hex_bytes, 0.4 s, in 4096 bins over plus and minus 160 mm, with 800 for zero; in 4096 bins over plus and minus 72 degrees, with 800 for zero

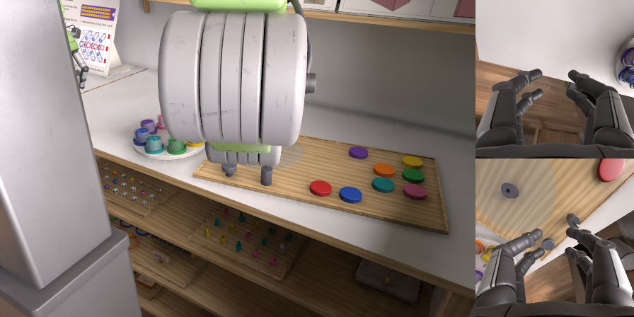R 35 372 706, -1 100 0, 37 0 -93, 36, tips 18 -26 146, 18 26 147, -18 25 147, -18 -26 147. L -462 342 950, 0 100 0, 96 0 -29, 40, tips 18 28 147, 18 -28 147, -18 -28 146, -18 28 147. Base. Camera 1277, 0 52 86, 100 -1 0

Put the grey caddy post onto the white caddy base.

89998185D7FC80062EB728008008008008008008008008008008008008008047FE800800800AE4800800800800800800800800800800800800800800800
